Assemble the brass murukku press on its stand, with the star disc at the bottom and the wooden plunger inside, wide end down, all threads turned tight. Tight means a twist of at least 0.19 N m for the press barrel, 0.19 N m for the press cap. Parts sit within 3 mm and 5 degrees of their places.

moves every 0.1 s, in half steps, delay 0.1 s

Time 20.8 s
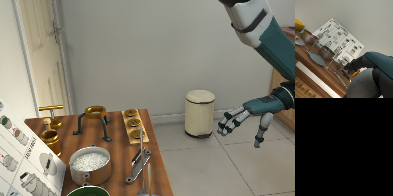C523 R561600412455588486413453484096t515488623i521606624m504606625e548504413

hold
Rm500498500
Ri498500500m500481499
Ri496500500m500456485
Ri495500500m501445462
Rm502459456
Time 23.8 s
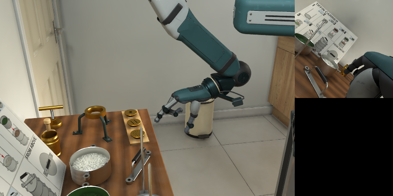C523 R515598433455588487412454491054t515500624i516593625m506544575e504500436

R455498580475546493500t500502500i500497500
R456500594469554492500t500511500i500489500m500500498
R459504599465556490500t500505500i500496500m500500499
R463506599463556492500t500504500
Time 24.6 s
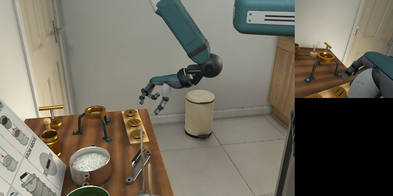C523 R498601470449583478434479572035t515512625i516581625m506544574e505487477

R469520610464552502500
R470522610470548503500
R477524595480536502500
R482524575488524501500
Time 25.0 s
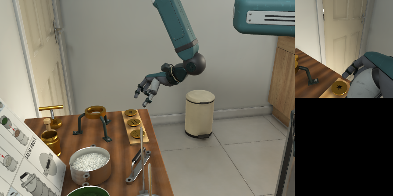C523 R491606493440577478463497593037t515511625i516583625m506544574e511484491

R491522547496514500500
R499518528
R502510514
hold
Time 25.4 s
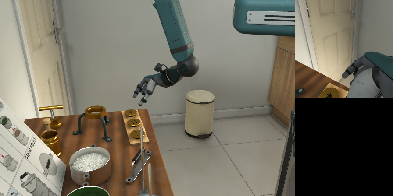C523 R490609498439576480467498594037t515511625i516583625m506544574e513486494

hold
hold
R498506500
R496514500
R490526499500498500500
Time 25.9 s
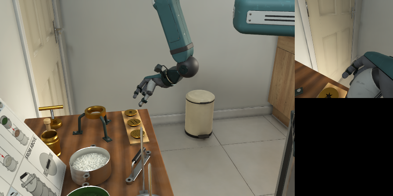C523 R489610498439576480467498594037t515511625i516583625m506544574e513488494

R483534496
R477538495500496500500
R477536493500496500500
R481530494500496500500
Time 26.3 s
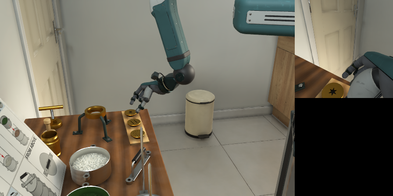C523 R485618497439576478465498593037t515511625i516583625m506544574e513494492

R483524496500496500500t500504500i500495500
R488516497
R494508497t500504500i500495500
R498504498t499504500i499495500
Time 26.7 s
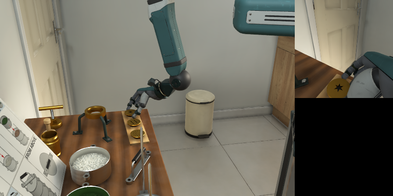C523 R483621496440576477463498593031t516515625i516578625m506544574e512497490

Rt499504500i499495500
Rt499499500i500499500
Rt499503499i501496499m500500499
Rt499507499i501492499m500500497
Rt499510499i501490499
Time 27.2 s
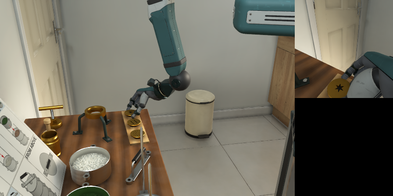C523 R482621496440576477463498593029t516516624i515576625m506544573e512497490

Rm500500497
Rt499511499i501490499m500500497
Rt499512498m500500497
Rm500500497
Ri501490498m500500497
hold
R500500504t499511499m500500497
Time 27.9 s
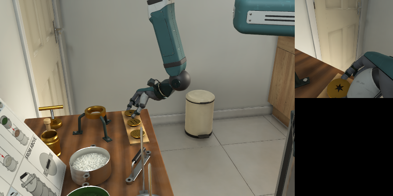C523 R483621496440576477463498593028t517516624i516575625m506544567e512497490

R498488502
R496472498502498500500m500500497
R486448487502494500500
R475426475500492500500
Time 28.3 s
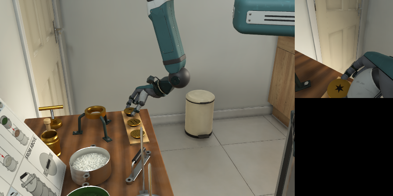C523 R481616495440577477461498592028t515516624i515575625m506544563e511492490

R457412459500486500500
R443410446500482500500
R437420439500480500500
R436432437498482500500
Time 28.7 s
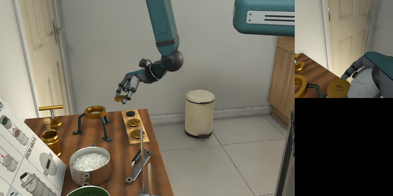C523 R471598485443577470451498587028t515516624i515575625m506544563e508473481

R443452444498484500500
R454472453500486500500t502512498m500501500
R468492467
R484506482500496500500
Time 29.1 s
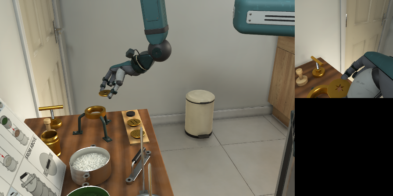C523 R462592476447577465443498582028t516517624i516575625m506545563e507466473

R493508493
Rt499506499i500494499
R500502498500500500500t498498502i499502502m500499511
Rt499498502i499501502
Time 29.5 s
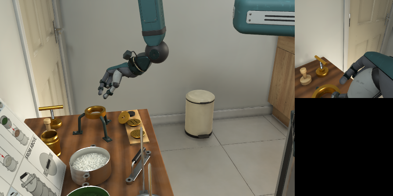C523 R461593475447577464442498582011t516529623i516564624m506544565e506467472

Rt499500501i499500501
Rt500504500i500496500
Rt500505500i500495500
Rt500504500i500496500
